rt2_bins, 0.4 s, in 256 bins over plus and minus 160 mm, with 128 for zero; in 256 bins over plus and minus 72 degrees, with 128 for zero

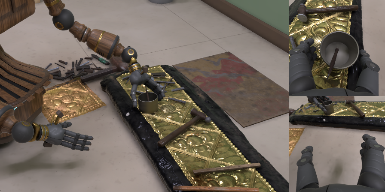R 427 -88 149, 47 76 -45, 85 -53 -1, 126, tips 0 -76 144, 23 74 146, 0 74 146, -23 74 146. L 582 290 112, 60 -51 -62, -65 -76 0, 119, tips 0 71 145, 23 -67 147, 0 -65 147, -23 -64 147. Camera 1115 -1171 1136, -30 79 -54, 94 35 0

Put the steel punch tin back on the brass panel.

0 128 128 128 128 128 128 0 128 128 128 128 128 128 128 128 128 128 128 128 122 133 136 128 128 128 0 128 129 128 128 127 128 128 127 128 128 126 127
